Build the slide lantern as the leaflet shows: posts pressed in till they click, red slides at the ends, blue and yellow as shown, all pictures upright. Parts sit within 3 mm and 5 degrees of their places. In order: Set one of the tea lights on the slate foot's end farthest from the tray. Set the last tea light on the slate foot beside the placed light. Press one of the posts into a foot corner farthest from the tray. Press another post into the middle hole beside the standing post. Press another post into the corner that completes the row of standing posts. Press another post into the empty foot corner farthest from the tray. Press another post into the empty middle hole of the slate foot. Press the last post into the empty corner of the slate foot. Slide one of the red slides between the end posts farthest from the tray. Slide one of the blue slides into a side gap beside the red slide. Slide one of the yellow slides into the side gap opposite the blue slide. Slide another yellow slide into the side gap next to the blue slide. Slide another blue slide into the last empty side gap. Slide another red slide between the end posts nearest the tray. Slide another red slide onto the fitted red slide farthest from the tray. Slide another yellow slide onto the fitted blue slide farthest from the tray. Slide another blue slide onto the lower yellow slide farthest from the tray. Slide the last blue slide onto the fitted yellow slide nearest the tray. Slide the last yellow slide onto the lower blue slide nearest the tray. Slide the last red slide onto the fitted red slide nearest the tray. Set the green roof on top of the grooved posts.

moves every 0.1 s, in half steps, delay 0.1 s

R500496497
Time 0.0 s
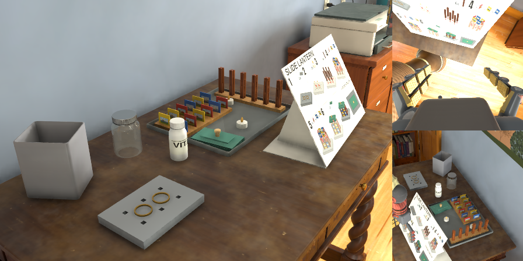C527 R641576554500600500530499595132e646431482

B501496500
B504486500
R503498500 B508473501
B511461501
B514451501
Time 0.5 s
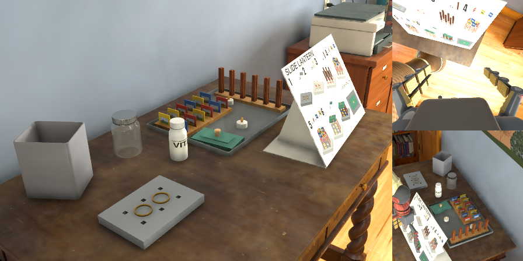C527 R641575561500600501530499595132e646431488

B516445501
B517443502
B516445502
B514451501
B511460501
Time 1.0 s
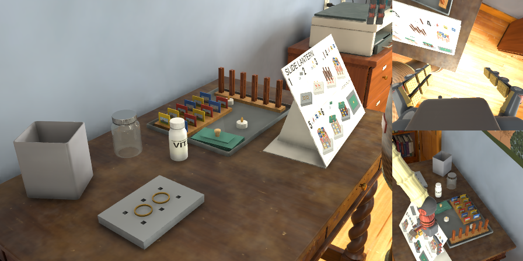C527 R641576593500600500529500596132e646431517

B508471501
B504485500
hold
hold
hold
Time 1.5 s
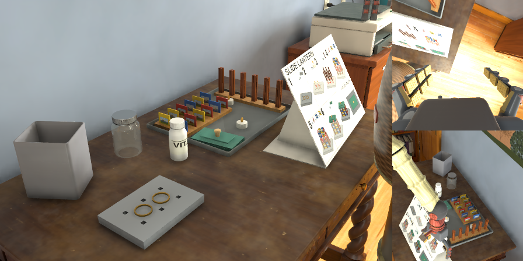C527 R641576602500600500529500596132e646430529

hold
hold
hold
hold
hold
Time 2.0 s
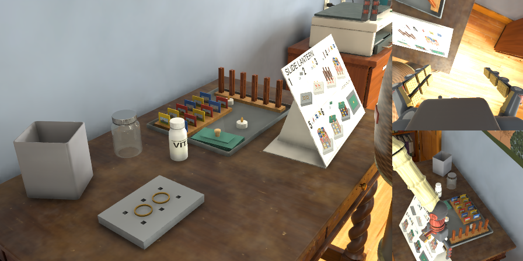C527 R641576603500600500529500596132e646431531

hold
hold
R486498493500496500460
R467500486500488500460
R438502474500480500460
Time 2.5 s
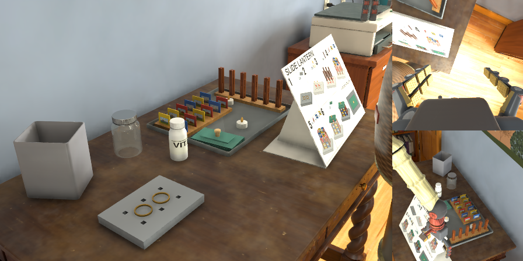C527 R639576602500600500527500596132e646431530

R415502465500474500500
R403502459500468500460
R400504459500466503460
R401504461500466503460
R401504461500466503460
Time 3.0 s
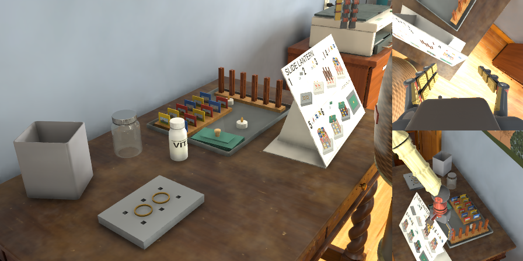C527 R615578592501600500501500600104e636430526

R398502461498468501460
R398502461498468501462
R398502461500466503500
R398504461500466503500
R398504461500466503500
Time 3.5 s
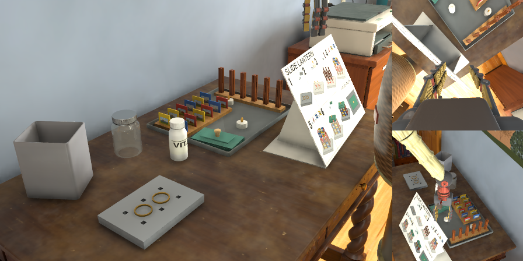C527 R588580582501600500470500595058e623431523

R398504461500466503500
R398502461500466503500
R398504461498468501500
R397504462498468501500
R398506461500466503500
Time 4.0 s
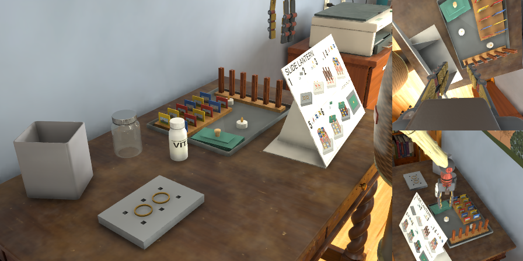C527 R560582572501600500443501582052e609435520

R401510461500464503500
R409520464500466503500
R430548473500476503500
R453578482500486503500
R478600490
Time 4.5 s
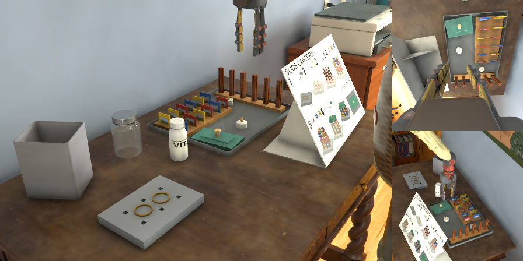C527 R537590563501600501423500564052e594443519

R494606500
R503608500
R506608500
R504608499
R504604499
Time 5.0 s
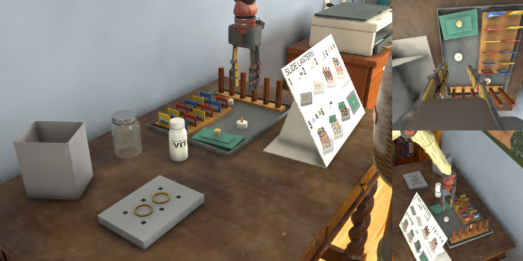C527 R535619563501600500422501563052e582461526

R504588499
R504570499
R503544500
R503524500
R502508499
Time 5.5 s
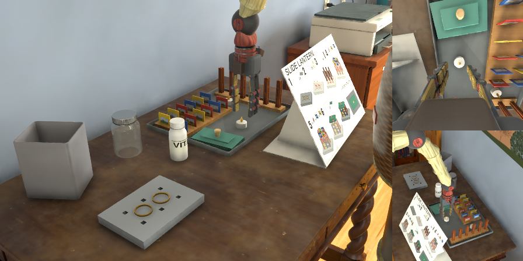C527 R535639563500600500422500563052e576477531

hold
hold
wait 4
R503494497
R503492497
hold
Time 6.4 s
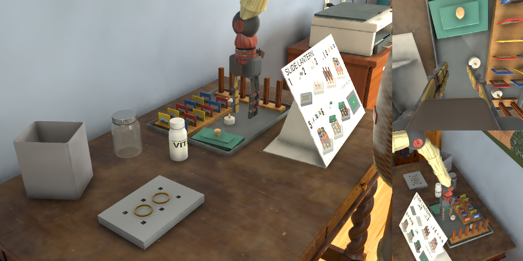C527 R535639563500600500422500563052e576478532

hold
hold
R497496500500494500500
R494496502500488500500
R488496508500480500500
R484498509500472500500
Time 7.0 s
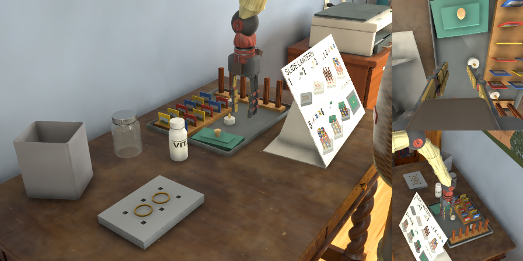C527 R534639564500600500419500558052e575478532

R481498511500466500500
R479496512500464500500
R478496514500464500500
R479496512500464500500
R479496512501466502500
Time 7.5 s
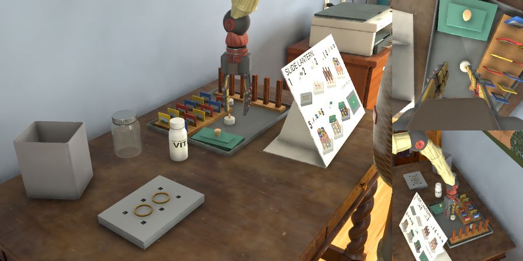C527 R528639567501600500405501530052e573481533

R481496511501468502500
R487498509500472500500
R490496506500478500500
R493496504500486500500
R496498501
